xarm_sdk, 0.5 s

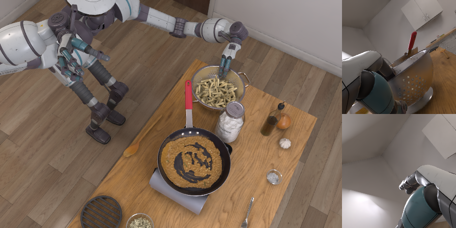R 508 -399 625, 99 -1 -14, 5 -92 39, 119, tips 21 -14 152, 30 130 154, 6 130 155. L 771 238 87, 15 -60 -78, -18 76 -62, 16, tips 21 -37 153, 30 -72 155, 6 -74 155. Camera 1063 -869 1479, -24 45 -86, 85 52 4
right.set_servo_cartesian([507.6, -399.1, 625.5, 109.7, -65.8, 71.5])
right.set_gripper_position(850)
right.move_thumb(21.2, -13.5, 151.9)
right.move_index(30.0, 129.5, 153.6)
right.move_middle(5.7, 130.2, 154.5)
left.set_servo_cartesian([770.7, 237.8, 86.7, -141.5, 0.4, -166.7])
left.set_gripper_position(113)
left.move_thumb(21.3, -36.8, 153.2)
left.move_index(29.6, -71.8, 155.0)
left.move_middle(6.1, -74.3, 154.6)

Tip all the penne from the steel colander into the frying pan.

right.set_servo_cartesian([507.6, -398.9, 625.5, 109.7, -65.8, 71.5])
left.set_servo_cartesian([771.0, 237.3, 86.8, -141.5, 0.4, -166.7])
left.set_gripper_position(9)
left.move_thumb(21.5, -46.3, 153.2)
left.move_index(29.6, -69.8, 154.3)
left.move_middle(6.1, -64.7, 154.7)
